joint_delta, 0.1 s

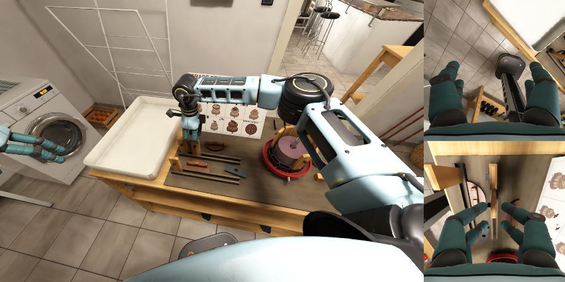R joints 93 17 -99 78 -86 82 -95, 517 -39 1005, 0 0 -100, 91 -42 0, 22, tips 19 -19 131, 19 19 131, -19 20 131, -19 -19 131. L joints 104 82 -84 111 -81 107 -44, 401 381 1151, 1 0 -100, 27 -96 0, 112, tips 19 66 131, 19 -66 131, -19 -66 131, -19 66 131. Torso joints 768. Base. Camera 127 -17 1462, 60 -15 -79, -25 -97 0

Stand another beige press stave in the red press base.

R476499486496483475499499t499500500i500499500m500499500r500500500 B500500500
